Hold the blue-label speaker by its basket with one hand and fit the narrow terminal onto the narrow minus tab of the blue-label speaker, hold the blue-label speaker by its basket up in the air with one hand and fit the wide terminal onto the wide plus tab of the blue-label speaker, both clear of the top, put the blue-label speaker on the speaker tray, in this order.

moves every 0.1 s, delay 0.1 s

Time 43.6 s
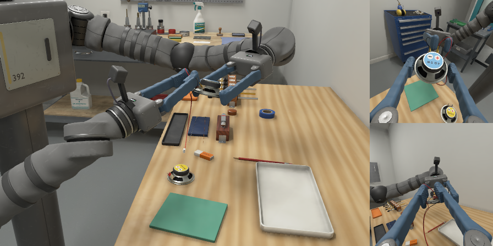C523 R504547434573470562563494423006e384606381 L512558436428529438436505577075e500558532

R491512491 L500500500
R487516487501500499500 L500499500500500499500
R483515484 L500499499501500497500
R478511479498501502500 L499499497505500493500
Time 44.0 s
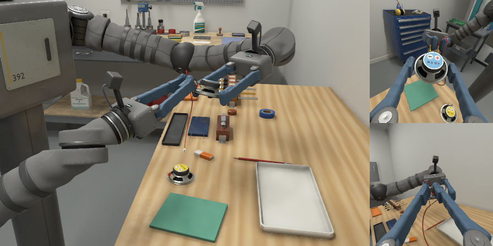C523 R501551431573470562563494423006e379609382 L512558436428530438436506577075e500558532

R474505473494501506500 L498498495508500489500
R473498469489502510500 L498497494511500485500
R475492469487502513500e471451442 L498498494512500483500e504477494
R479487473485502516500e478441442 L498498494513500482500
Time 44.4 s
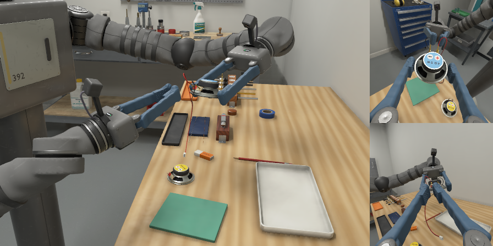C523 R493552422576480562562492422006e368600369 L512557434433545441437507577075e501552531

R484484478485503517509 L498498493513500482500
R491483484484503517500 L498497494513500482500
R499485491485504517526 L499497494513500483500
R510487501485504517500 L499497494513499483500
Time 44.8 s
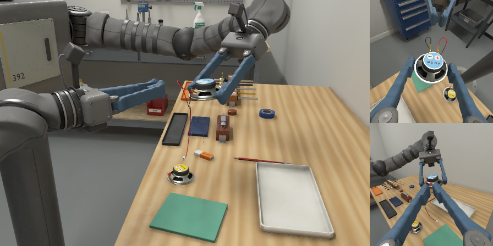C523 R488547415579506561561491422006e366579353 L511557432444566450439508579075e502543528

R520490510486504517540 L499497494513500483500
R528492519489503512531 L499497495511500484500
R532494525494503506506 L499497496510500486500
R531495526499502501500 L499498497507500490500
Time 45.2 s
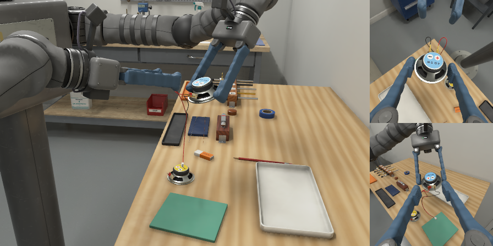C523 R495543419578528556560490421050e381567350 L510556430459582460440509580075e502534524

R526496523501501498500 L499498498505500493500
R516497514
R508499507501500498500 L500499499
hold
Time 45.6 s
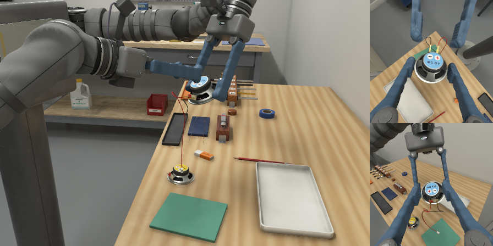C523 R503542426579527555559490420050e390568354 L510555430466587465441509580075e502531523

hold
hold
hold
R506506504
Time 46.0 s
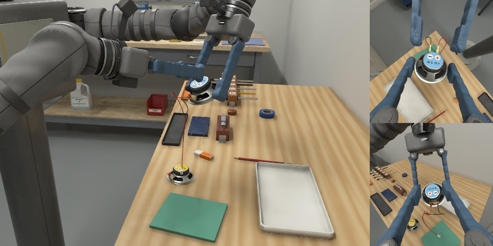C523 R503542426579526555559490420050e390569354 L510555429466587465441509580075e502530523

R511512507500501501500
R514515509
R513513508
R510510506
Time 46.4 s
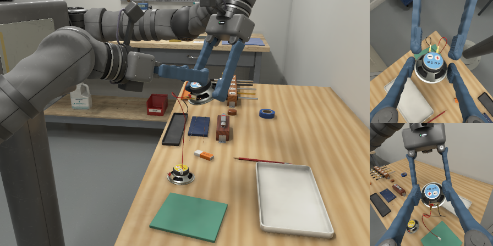C523 R507546428579527555559490420050e393570356 L510555429466587465441509580075e502530523

R508508505
R505505503
hold
hold
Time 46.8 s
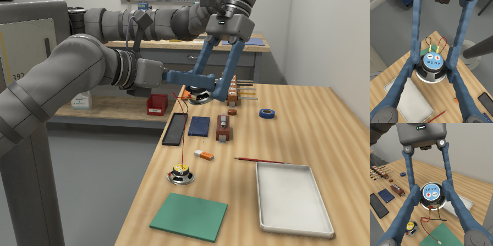C523 R509548429580527554558490419050e394572357 L510555429466587465441509580075e502530523

R500500500500500500460
R500499500500500500460
R500499500500500500460
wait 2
R500500500500500500460
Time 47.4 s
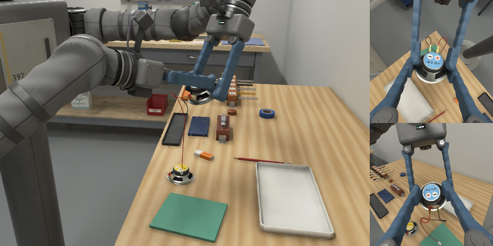C523 R509548429580527554558490419044e394572357 L510555429466587465441509580075e502530523

R500500500500500500490
R500500500500500500490
R500500500500500500490
hold
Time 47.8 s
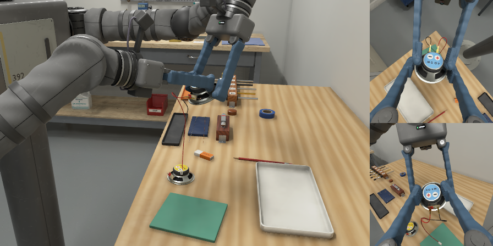C523 R509548429579527554558490419043e394572357 L510555429466587465441509580075e502530523

hold
hold
hold
L500500500500500500516
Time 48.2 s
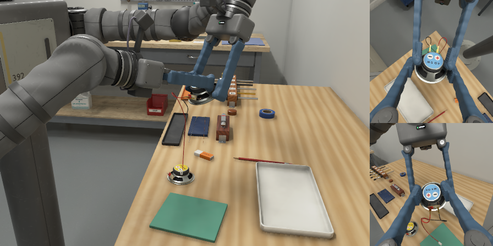C523 R509548429579527555558490419043e394572357 L510555429466587465441509580075e502530523

hold
hold
hold
hold
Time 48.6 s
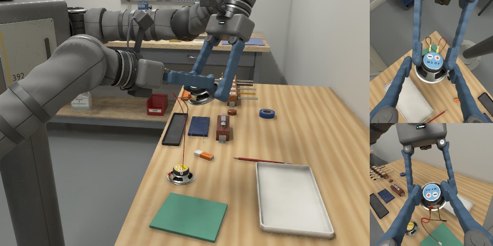C523 R509548429579527554558490419043e394572357 L510555429466587465441509580092e502530523

hold
hold
hold
R498501498 L504497504
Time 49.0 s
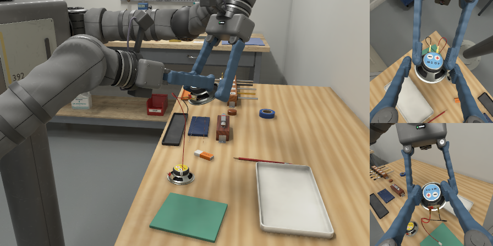C523 R509548429579527554558490419043e394572357 L510555429466587465441509580092e502530523

R495503495 L512492511
R493506492500501502500 L520487518
R495508488499504504500 L524483522
R507508487498507508500 L522482525
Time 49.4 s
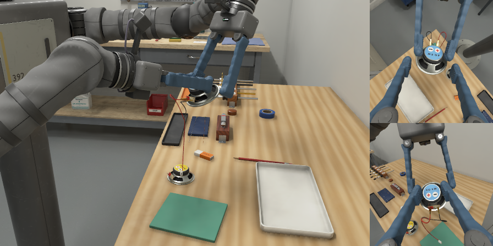C523 R508550428580528554558491419043e392572356 L515553433466587465441509580092e502527525

R526506487497509511500 L518481527
R545505489496510513500 L514482528
R557505492496510513500 L510482527
R563505494496510512500 L507483526
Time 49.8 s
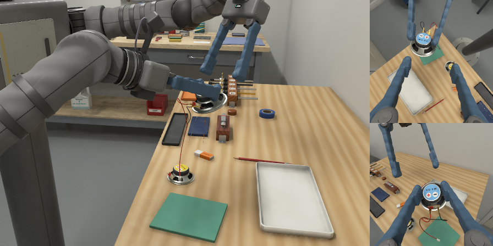C523 R517552424580539545551495414043e402565359 L521546442466587465441509580092e502522531

R565507497497510511500 L504484524
R566511499497510510500 L503485524e500494516
R565515501497510509500 L503485524
R563520502496509509500 L503485524
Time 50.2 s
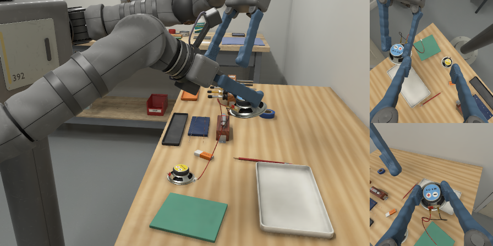C523 R539555422578551536542499409043e420556369 L523541450466587465441509580092e502519536

R561525504496509509500 L502485524
R556533506496509509500 L502485524
R550541508497509509500 L503484524
R540549509497508508500 L503486521
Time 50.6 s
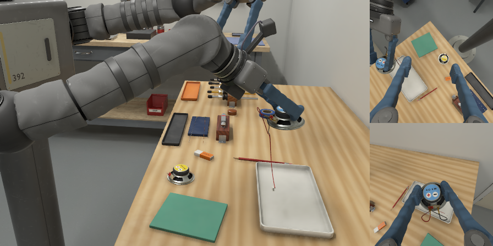C523 R559564423575561526533500406043e435549386 L524536458466587465441510580092e501516542

R530555510498507506500 L503490516
R518561511498505504500 L502494510
R508564512
R499563512
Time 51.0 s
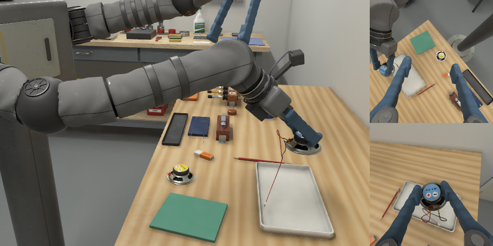C523 R569582426572567520527500404043e441553398 L525533464466587465441509580092e501514545

R492558512
R489549510e490534501
R489539508
R491527505
